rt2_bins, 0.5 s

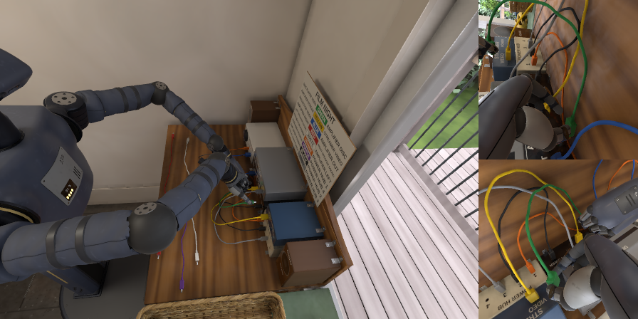R 651 13 138, 65 -48 -59, -3 76 -64, 7, tips 14 31 124, 16 60 125, 7 45 63, -10 43 56, -22 42 51. L 663 172 30, 63 6 -78, -10 100 0, 9, tips 15 -30 124, 15 -64 125, 6 -44 74, -10 -40 66, -22 -39 59. Base. Camera 501 -439 870, 14 66 -74, 99 -12 9

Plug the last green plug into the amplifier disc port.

0 128 128 128 128 128 128 255 128 128 128 128 128 128 128 128 128 128 128 128 128 128 128 128 127 122 127 129 146 230 128 128 128 128 128 128 128 128 128 128 128 128 128 128 128 128 128 128
